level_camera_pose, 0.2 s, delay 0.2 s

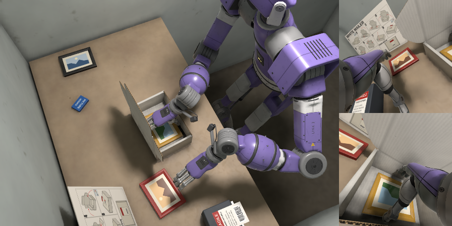R -33 1251 547, -4 100 -1, -95 -4 -30, 96, tips 15 -24 116, 21 117 117, 5 118 118, -13 119 114. L 91 1183 339, -1 100 -1, 84 2 54, 96, tips 15 37 107, 21 -130 107, 4 -130 108, -13 -130 104. Base. Camera 2092, 0 90 44, 100 0 0
R492813387496600499405496470096t500500500i500500500m500500500r500500500 L523796335499600499584502554096t500500500i500500500m500500500r500500500 B500500500

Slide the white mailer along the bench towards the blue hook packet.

Rm500501500 B504500500
